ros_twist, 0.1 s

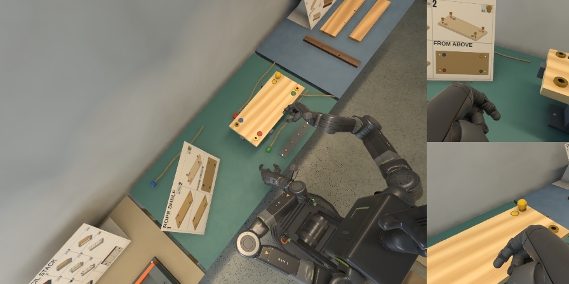R 537 -246 1112, 51 43 -75, 64 -77 0, 15, tips 15 26 124, 15 67 125, 6 44 74, -10 40 66, -21 39 59. L 461 -21 1011, 42 -52 -74, -77 -64 1, 29, tips 15 -17 124, 15 -77 125, 6 -43 75, -10 -40 66, -22 -39 60. Base. Camera 397 250 2162, 30 -16 -94, -76 -64 -13

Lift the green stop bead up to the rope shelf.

right_twist: {linear: {x: -0.002, y: 0.008, z: 0.005}, angular: {x: 0.00, y: 0.00, z: 0.00}}
right_gripper: {position: 0.015}
right_thumb: {thumb_x: 0.000, thumb_y: 0.000, thumb_z: 0.000}
right_index: {index_x: 0.000, index_y: 0.000, index_z: 0.000}
right_middle: {middle_x: 0.000, middle_y: 0.000, middle_z: 0.000}
right_ring: {ring_x: 0.000, ring_y: 0.000, ring_z: 0.000}
right_little: {little_x: 0.000, little_y: 0.000, little_z: 0.000}
left_twist: {linear: {x: 0.091, y: -0.152, z: -0.153}, angular: {x: 0.01, y: -0.07, z: -0.61}}
left_gripper: {position: 0.029}
left_thumb: {thumb_x: 0.000, thumb_y: 0.000, thumb_z: 0.000}
left_index: {index_x: 0.000, index_y: 0.000, index_z: 0.000}
left_middle: {middle_x: 0.000, middle_y: 0.000, middle_z: 0.000}
left_ring: {ring_x: 0.000, ring_y: 0.000, ring_z: 0.000}
left_little: {little_x: 0.000, little_y: 0.000, little_z: 0.000}
cmd_vel: {linear: {x: 0.000, y: 0.000}, angular: {z: 0.00}}
